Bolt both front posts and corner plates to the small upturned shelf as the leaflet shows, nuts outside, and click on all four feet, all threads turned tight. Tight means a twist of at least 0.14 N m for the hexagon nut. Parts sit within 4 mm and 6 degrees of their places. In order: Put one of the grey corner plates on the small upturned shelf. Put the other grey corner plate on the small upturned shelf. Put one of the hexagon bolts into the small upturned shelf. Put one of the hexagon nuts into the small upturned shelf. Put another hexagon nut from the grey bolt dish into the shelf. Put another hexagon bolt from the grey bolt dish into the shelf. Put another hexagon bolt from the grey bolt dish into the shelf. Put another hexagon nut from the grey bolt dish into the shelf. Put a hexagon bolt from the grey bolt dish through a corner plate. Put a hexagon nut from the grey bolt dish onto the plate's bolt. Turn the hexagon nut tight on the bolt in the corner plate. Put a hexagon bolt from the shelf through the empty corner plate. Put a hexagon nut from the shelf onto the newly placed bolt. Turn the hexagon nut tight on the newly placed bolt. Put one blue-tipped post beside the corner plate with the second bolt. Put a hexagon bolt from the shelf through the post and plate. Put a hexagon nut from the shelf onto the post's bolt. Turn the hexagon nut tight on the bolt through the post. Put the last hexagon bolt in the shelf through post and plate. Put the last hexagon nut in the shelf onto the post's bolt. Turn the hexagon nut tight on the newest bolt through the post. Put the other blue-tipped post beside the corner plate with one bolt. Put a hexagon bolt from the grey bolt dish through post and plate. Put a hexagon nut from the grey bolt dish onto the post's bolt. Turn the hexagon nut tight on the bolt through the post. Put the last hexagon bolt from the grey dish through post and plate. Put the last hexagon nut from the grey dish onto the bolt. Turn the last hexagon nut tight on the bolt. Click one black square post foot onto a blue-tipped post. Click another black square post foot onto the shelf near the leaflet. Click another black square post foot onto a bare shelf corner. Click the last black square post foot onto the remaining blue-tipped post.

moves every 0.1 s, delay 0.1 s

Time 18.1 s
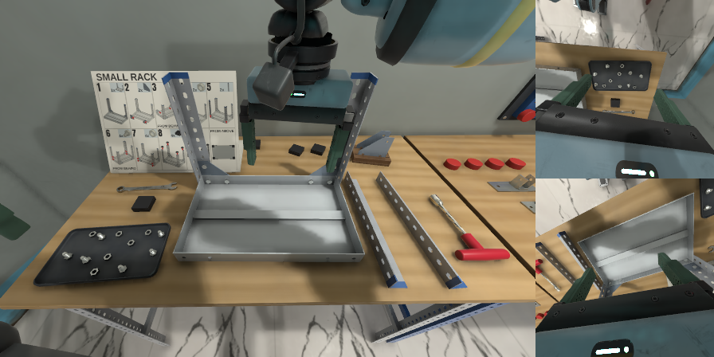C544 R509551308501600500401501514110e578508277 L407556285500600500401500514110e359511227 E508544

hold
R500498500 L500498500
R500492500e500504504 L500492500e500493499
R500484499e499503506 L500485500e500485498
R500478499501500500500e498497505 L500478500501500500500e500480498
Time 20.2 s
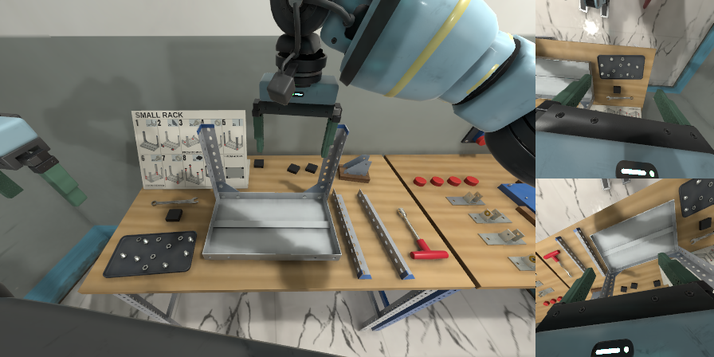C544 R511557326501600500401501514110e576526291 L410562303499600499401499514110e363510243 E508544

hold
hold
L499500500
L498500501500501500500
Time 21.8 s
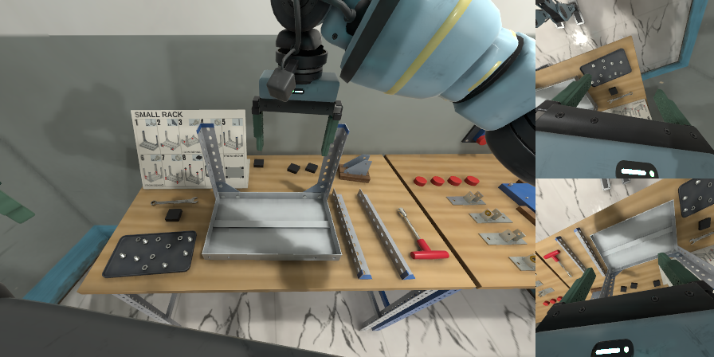C544 R511556326500600500401500514110e576526292 L389566304492599507416490553110e359516232 E508544

L473512497500519505500e496514487
L473513497499520505500e496515488
L474515497499521505500e496516489
L475516497499521505500e496517489
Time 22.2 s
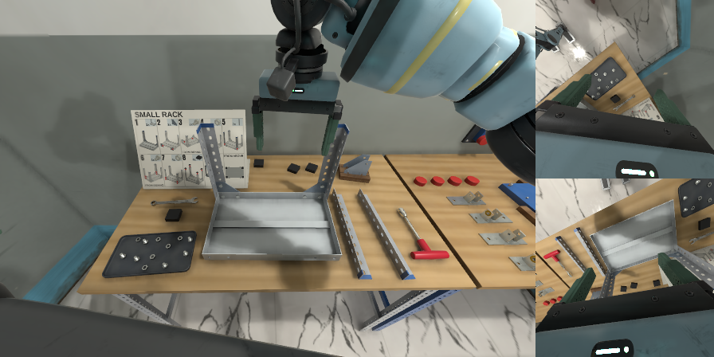C544 R511556326500600500401500514110e576526291 L377572303489599510435485575110e357522226 E508544

L477518496498521505500e496518491
L479519496497522505500e496519492
L481519497497522505500e497519493
L483520497496522504500e497520494
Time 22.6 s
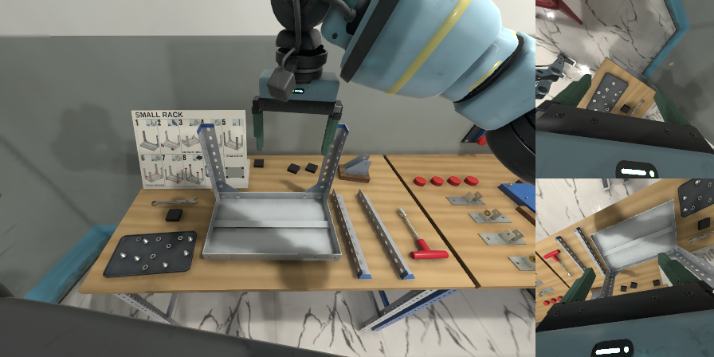C544 R511556326500600500401500514110e576526292 L368580301486598511464485592110e355530222 E508544

L485520497496522504500e498518495
L487519498497522504500e498517495
L489519498496521504500e498517496
L491518499496520503500e499516499
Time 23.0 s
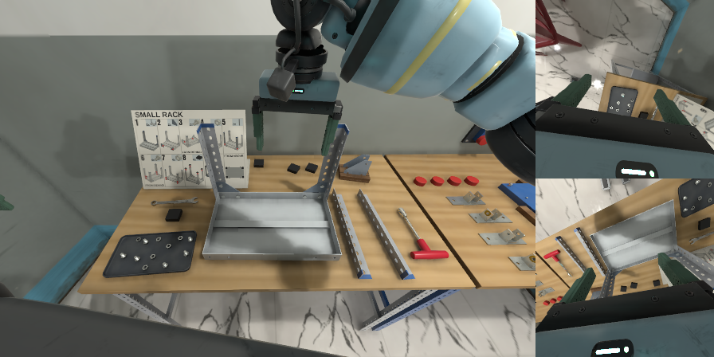C544 R511556326500600500401501514110e576526292 L361589300484598510496489599110e354538220 E508544

L493518499496518503500e499516499
L495516500497517503500e500514501
L496513501497516503500e499511499
L497513500497514502500e500510502
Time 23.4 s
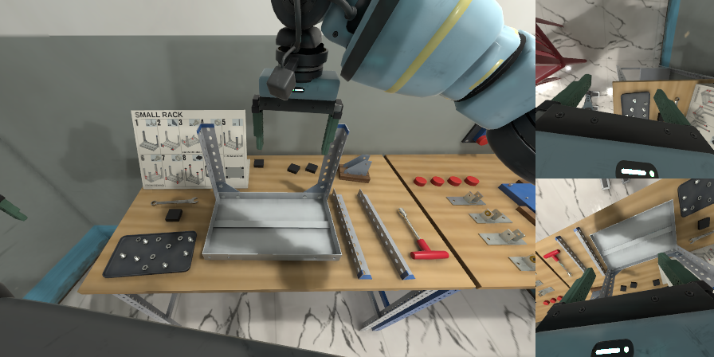C544 R511556326500600500401500514110e576525291 L359596300482598509524495597110e354544219 E508544

L497509501498511502500e500508501
L498510500498509502500e500508501
L499506501499507501500e500506501
L500504501499505501500e500503502
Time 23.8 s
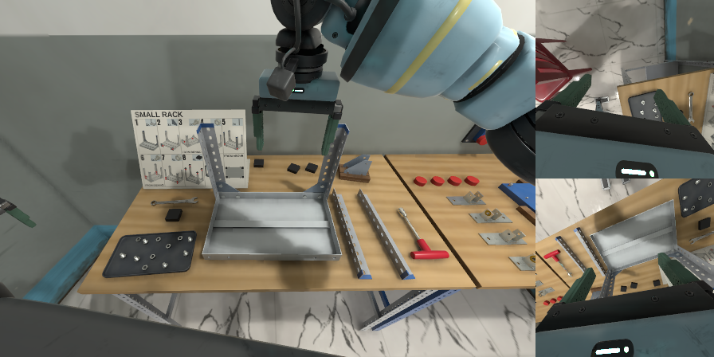C544 R511556326500600500401500514110e576526292 L358601300481598509539499592110e354549219 E508544

L500503500499503500500
hold
hold
hold
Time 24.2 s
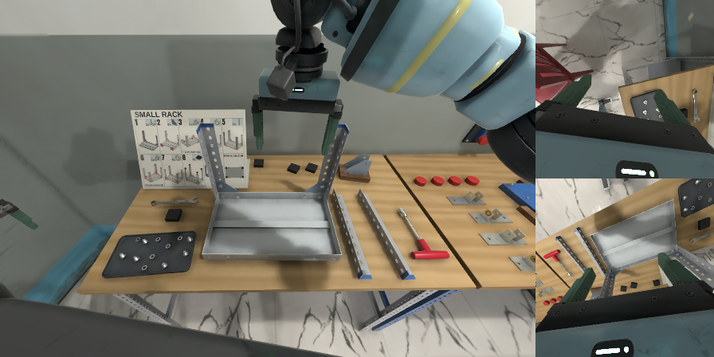C544 R511555326500600500401500514110e576525291 L357601300482598509543500590110e354549219 E508544

hold
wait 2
R500501499500501502500
R500502499499502503500e506499498
R500503500498503505500
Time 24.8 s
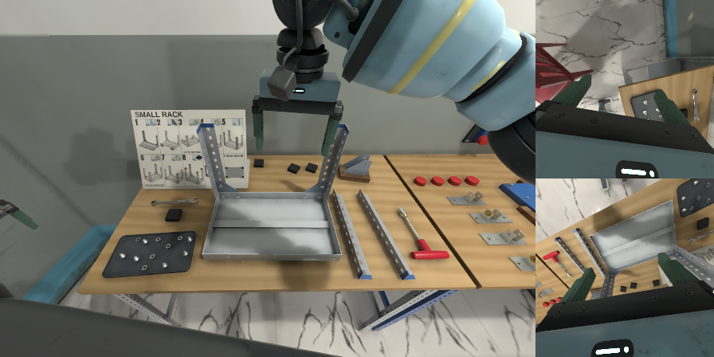C544 R511556325499600500401499515110e577526291 L357601300482598509543500590110e354549220 E508544

R500503500497503507500e510499498
R500505499496504508500e512501498
R500503499496506509500e515500496
R499503498495507512500e518501495
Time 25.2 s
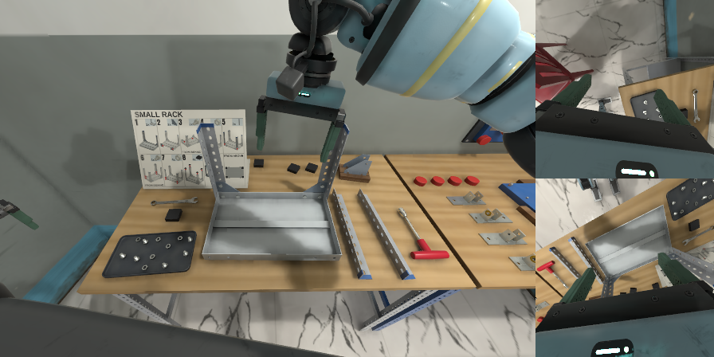C544 R511557325489599495403490521110e581526290 L357601300482598509543500590110e354549220 E508544

R499505498494508513500e520503495
R500503499493510514500e521503494
R500501499492512516500e524503492
R500498500491513518500e526503490
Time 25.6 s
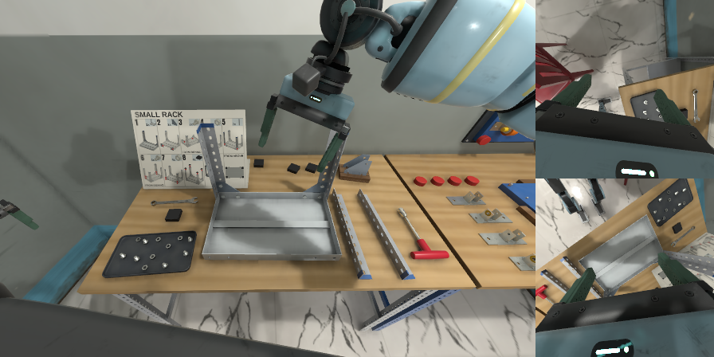C544 R511559325468594489410474535110e589527288 L357602300482598509543500590110e354549220 E508544

R501498501490515519500e527505489
R502495503489517520500e529506487
R504491506488519521500e530506485
R507490509486522522500e531508483
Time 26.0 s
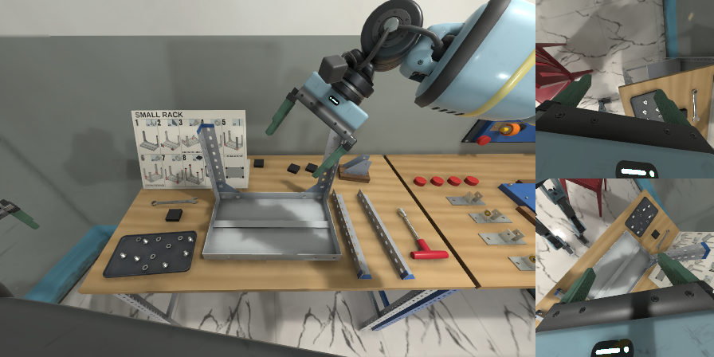C544 R511557325440579487432458560110e600528283 L357602300482598509543500590110e354549220 E508544

R511486513485524523500e531506480
R517485517485526524500e531508479
R523485523483528524500e531508476
R530486527482530525500e531508473
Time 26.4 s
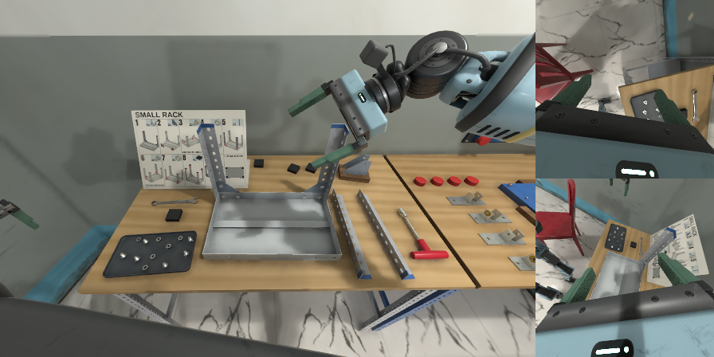C544 R517552332414551500475458587110e614531275 L357602300482598509543500590110e354549220 E508544

R539486531481533525500e530508471
R549493533479535525500e529512470
R559497534479536526500e528511467
R569505534478537526500e526510465
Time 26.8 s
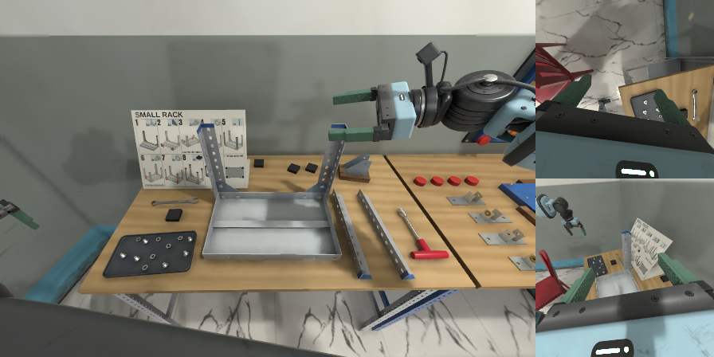C544 R535547345409522534532488594110e626535263 L357602300482598509543500590110e354549220 E508544

R579513530477539526500e524510463
R587523524476540525500e522511461
R594534515475541525500e519512461
R597545503475541525500e517511459
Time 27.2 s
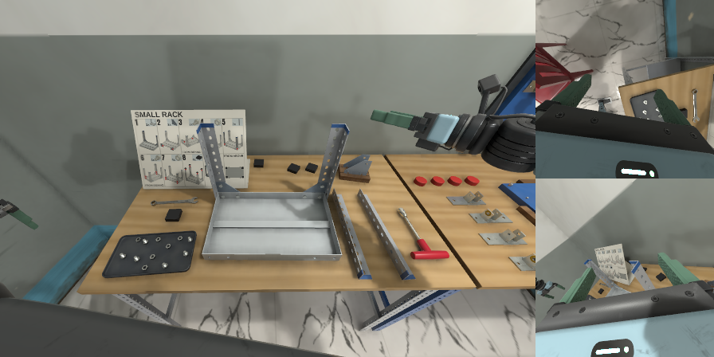C544 R570554357436511576574537556110e637540247 L357601300482598509543500590110e354549220 E508544

R598555490474541524500e514511459
R595560477474541523500
R591563466474541519500
R581549463479536510500
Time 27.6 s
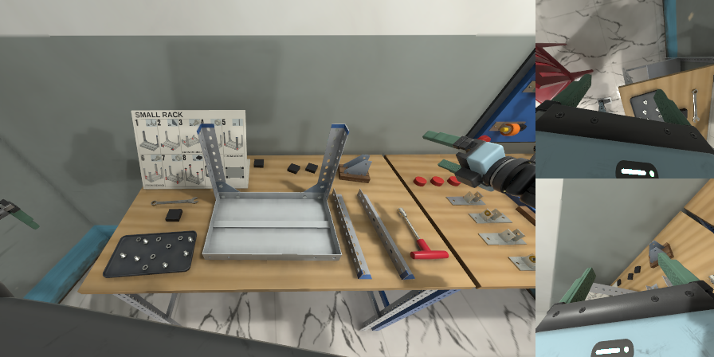C544 R611578351483530594567573488110e643545230 L357602300482598509543500590110e354549220 E508544

R569528467483529501500
R561516469483523496500
R553511467482519495500
R545511463481516496500
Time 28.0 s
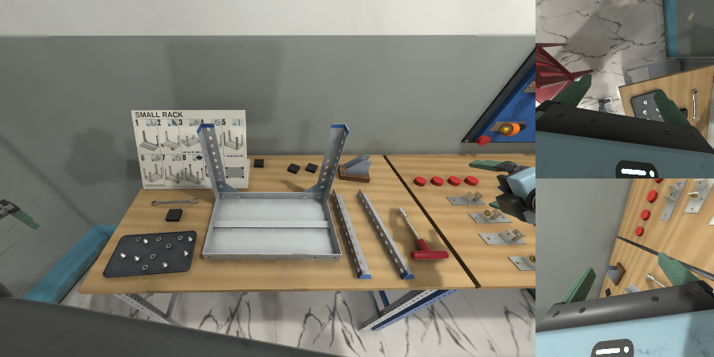C544 R640590336519554582551566445110e644546217 L357602300482598509543500590110e354549220 E508544

R537512460481514497500
R529512458480511499500
R522511457480508501500
R516510458480506502500
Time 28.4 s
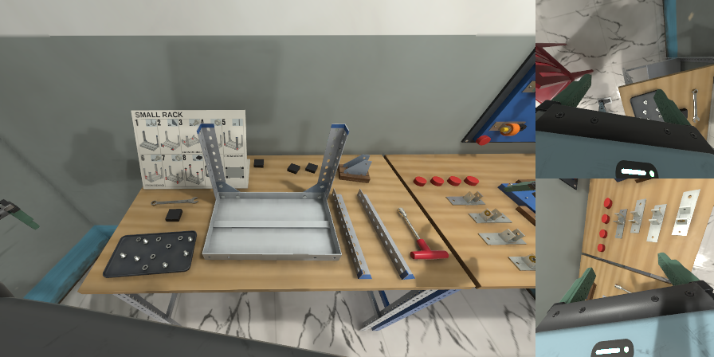C544 R655596318534574558540545420110e645547211 L357602300482598509543500590110e354549220 E508544

R511509459481505503500
R506508461482503505500
R503507463484502506500
R500505465485501506500
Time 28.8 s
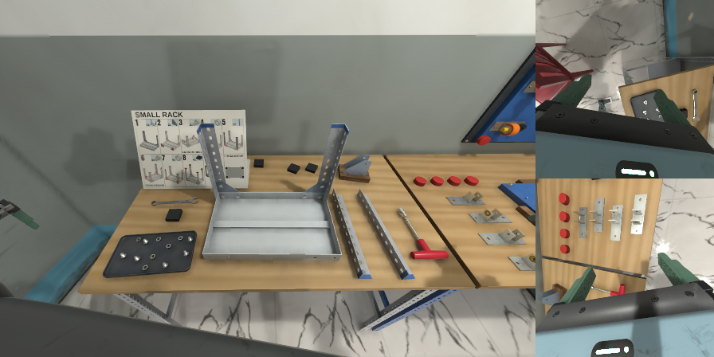C544 R659600301532589534532523408110e644548205 L357602300482598509543500590110e354549220 E508544

R499503468487500505500
R500502471488500505500
R500502474490501505500
R501501476492501504500e498505492
